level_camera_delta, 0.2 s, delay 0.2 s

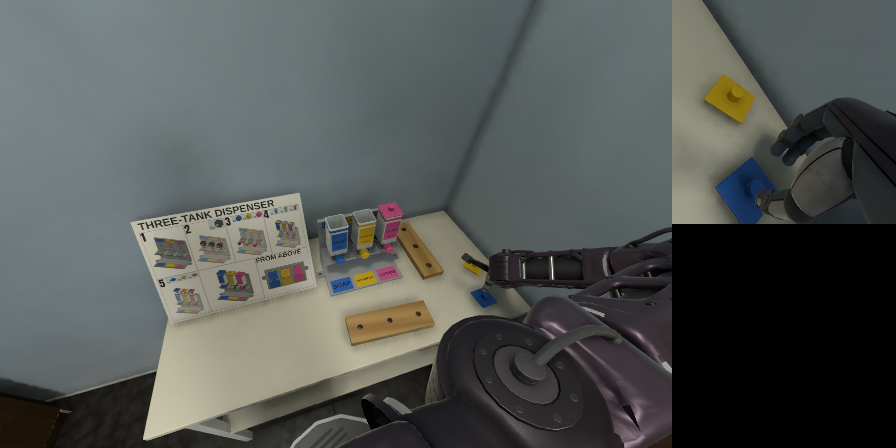R 432 604 357, 2 100 0, 79 -2 61, 29, tips 12 19 104, 20 60 106, 6 61 106, -8 34 55, -18 33 50. Base. Head -36 45. Camera 680, 0 71 70, 100 0 0

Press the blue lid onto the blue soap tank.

R510510496499505502500t500500500i500501500m500501500r500500500l500500500
